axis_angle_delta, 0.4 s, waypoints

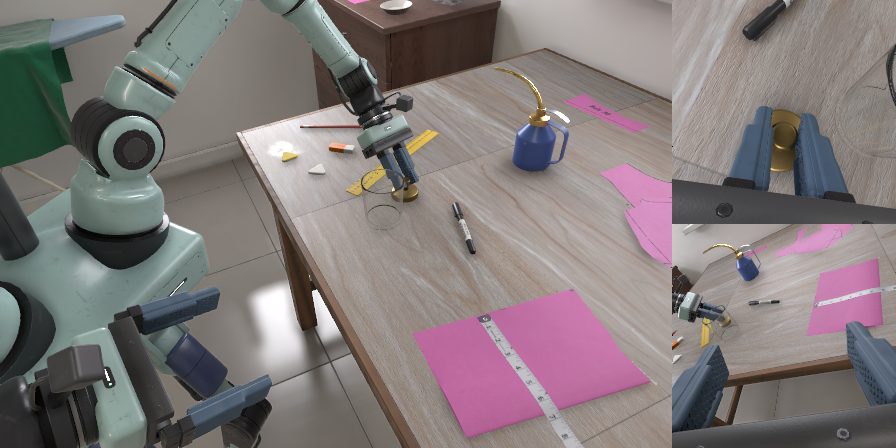R 309 -54 230, 41 87 -28, 83 -48 -27, 94. L 280 507 36, 57 -32 -75, -49 -87 0, 21. Camera 548 -238 593, -39 66 -64, 89 44 -9

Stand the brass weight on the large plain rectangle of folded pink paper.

left position: 5.0 0.0 4.4; rotation: 0.51 0.17 0.84 0.2; gripper: 0.1
